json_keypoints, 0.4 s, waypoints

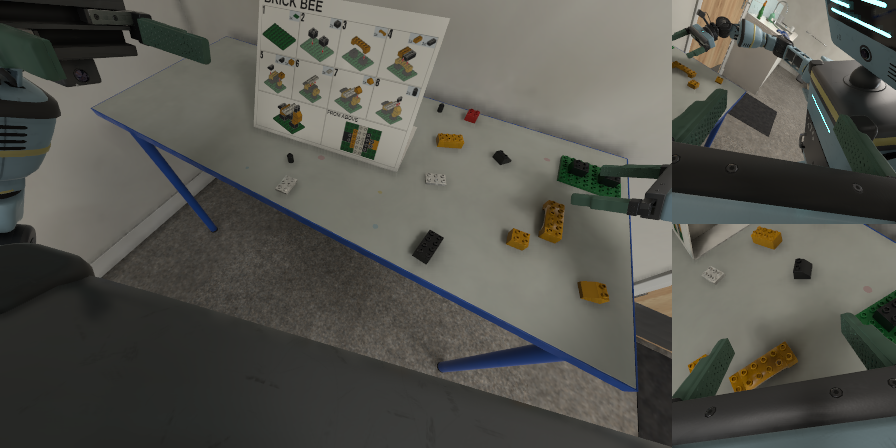R 643 -375 93, 50 64 -58, 79 -62 0, 110. L 377 223 361, -16 -98 -7, -94 13 33, 110. Base. Camera 209 18 451, 52 14 -84, 26 -97 0
{"right": {"points": [582.3, -451.7, 162.1, 591.5, -334.6, 92.6, 693.8, -414.9, 92.5]}, "left": {"points": [395.9, 341.3, 369.0, 315.8, 231.6, 382.1, 437.4, 214.7, 339.3]}, "base": [0.0, 0.0, 0.000]}

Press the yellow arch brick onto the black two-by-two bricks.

{"right": {"points": [583.5, -446.8, 129.4, 545.8, -333.2, 63.7, 671.6, -366.1, 63.4]}, "left": {"points": [396.0, 341.2, 368.9, 315.8, 231.5, 382.1, 437.4, 214.6, 339.3]}}
